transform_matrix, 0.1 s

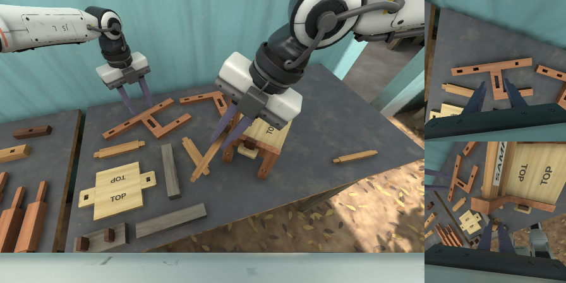R 371 -19 212, 2 37 -93, -42 -84 -35, 16. L 601 247 92, 0 -1 -100, 68 -74 1, 51. Base. Head 0 54. Camera 143 0 523, 58 0 -81, 0 -100 0
right matrix: 0.906 -0.422 0.020 0.371 -0.398 -0.837 0.375 -0.019 -0.141 -0.348 -0.927 0.212; gripper: 0.016
left matrix: 0.736 0.676 0.001 0.601 0.676 -0.736 -0.011 0.247 -0.006 0.009 -1.000 0.092; gripper: 0.051
base: 0.000 0.000 0.000
head: 0.000 0.948

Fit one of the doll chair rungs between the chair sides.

right matrix: 0.967 -0.233 0.105 0.404 -0.255 -0.916 0.311 0.015 0.024 -0.327 -0.945 0.224; gripper: 0.000
left matrix: 0.737 0.676 0.001 0.601 0.676 -0.736 -0.011 0.248 -0.007 0.009 -1.000 0.091
head: -0.001 0.947
